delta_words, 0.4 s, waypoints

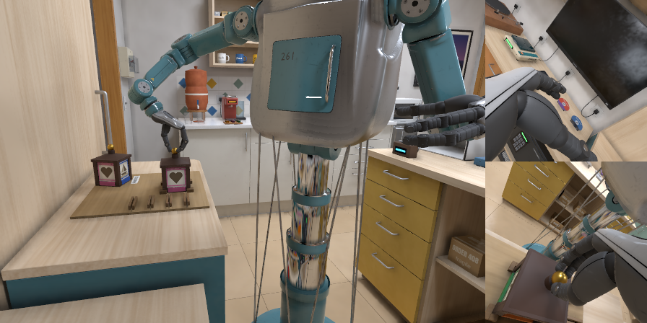R -240 218 1012, -1 100 -1, 100 1 -4, 16, tips 15 31 124, 24 61 125, 7 62 124. L 255 49 447, -91 15 38, 36 -16 92, 96, tips 15 12 123, 21 -106 124, 4 -106 125. Base. Camera 375, 0 25 97, 100 -1 0

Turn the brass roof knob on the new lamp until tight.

R left 1 down 2 cw 45 tipright 1 close 16t503512497i499494498m499496499 L right 0 B500500500
